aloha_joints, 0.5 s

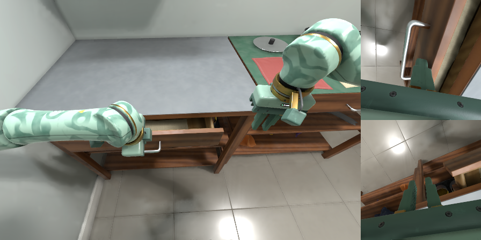R joints 106 59 -80 126 -128 119 -143, 465 -243 831, 0 0 -100, 18 98 0, 18. L joints 92 35 -89 128 90 -114 39, 488 111 734, 34 1 -94, 94 0 34, 0. Torso joints 136. Base. Head -3 52. Camera 242 -4 1157, 61 -3 -79, -5 -100 0
[1.605, 0.618, -1.546, 2.234, 1.577, -1.982, 0.673, 0.00, 1.856, 1.031, -1.397, 2.197, -2.229, 2.080, -2.502, 0.17, 0.136, 0.000, 0.000, 0.000, -0.053, 0.908]

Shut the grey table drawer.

[1.577, 0.613, -1.540, 2.189, 1.448, -1.956, 0.620, 0.00, 1.855, 1.031, -1.398, 2.196, -2.228, 2.079, -2.503, 0.17, 0.135, 0.000, 0.000, 0.000, -0.052, 0.907]
